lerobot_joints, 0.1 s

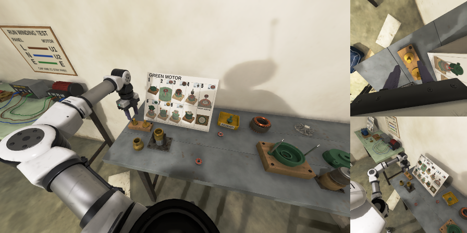R joints -67 104 89 84 77 92 -80, 765 233 96, 0 1 -100, 88 -47 0, 45. Torso joints 529. Base. Camera 254 -1 529, 75 -1 -66, -1 -100 0
{"j1.pos": -66.5, "j2.pos": 104.0, "j3.pos": 89.3, "j4.pos": 83.7, "j5.pos": 76.6, "j6.pos": 92.3, "j7.pos": -79.7, "grip.pos": 41, "t1.pos": 529.3, "forward.pos": 0.0, "left.pos": 0.0, "turn_left.pos": 0.0}

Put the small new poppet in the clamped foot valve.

{"j1.pos": -66.6, "j2.pos": 103.2, "j3.pos": 88.7, "j4.pos": 83.9, "j5.pos": 77.6, "j6.pos": 92.7, "j7.pos": -79.9, "grip.pos": 41, "t1.pos": 530.2, "forward.pos": 0.1, "left.pos": -0.1, "turn_left.pos": 0.0}
